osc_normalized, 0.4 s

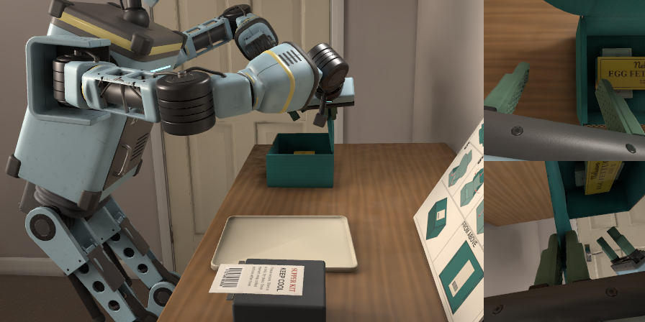R 593 -70 176, 5 79 -61, -100 0 -7, 6. L 508 175 141, 51 -2 -86, -23 -97 -11, 76. Base. Camera 584 -1270 390, -17 95 -26, 99 16 -5

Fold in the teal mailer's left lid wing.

[0.000, 0.000, 0.000, 0.000, 0.000, 0.000, 1.00, 0.027, 0.201, 0.147, 0.157, -0.185, -0.400, -0.38, 0.000, 0.000, 0.000]
